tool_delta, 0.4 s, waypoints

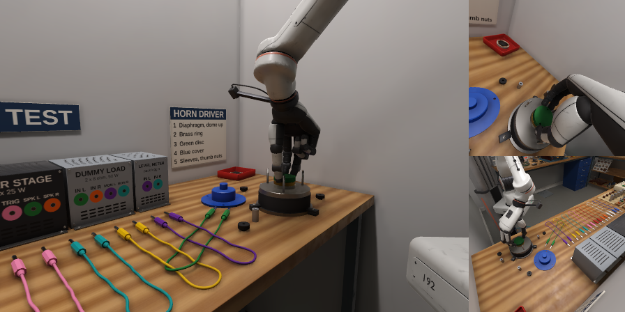R 136 142 686, -2 100 0, 54 1 84, 51, tips 21 31 177, 34 103 178, 9 103 177, -15 61 80, -31 59 72. Base. Camera 1038, 0 14 99, 100 0 0

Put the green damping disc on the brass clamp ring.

R500500500500500500498t500500500m500500500r500500500l501500500 B500500500
